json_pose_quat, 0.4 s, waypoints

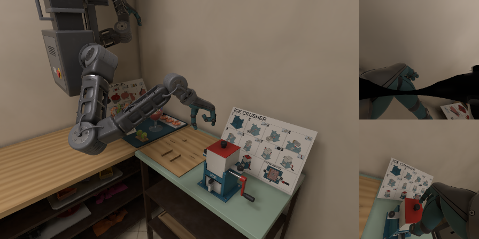R 296 -591 1176, 10 -4 -99, 90 -42 11, 40, tips 15 9 124, 15 84 125, 6 43 74, -10 41 66. L 532 393 1544, 0 0 -100, -100 0 0, 96, tips 15 12 123, 21 -106 124, 4 -106 125, -13 -107 122. Base. Camera -262 -1113 1551, 57 70 -42, 77 -63 0
{"right": {"position": [0.296, -0.591, 1.176], "rotation": [0.045, 0.841, 0.538, 0.031], "gripper": 0.040, "thumb": [0.015, 0.009, 0.124], "index": [0.015, 0.084, 0.125], "middle": [0.006, 0.043, 0.074], "ring": [-0.010, 0.041, 0.066]}, "left": {"position": [0.532, 0.393, 1.544], "rotation": [0.000, -0.707, 0.707, 0.000], "gripper": 0.096, "thumb": [0.015, 0.012, 0.123], "index": [0.021, -0.106, 0.124], "middle": [0.004, -0.106, 0.125], "ring": [-0.013, -0.107, 0.122]}, "base": [0.000, 0.000, 0.000]}

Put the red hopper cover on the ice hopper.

{"done": true}
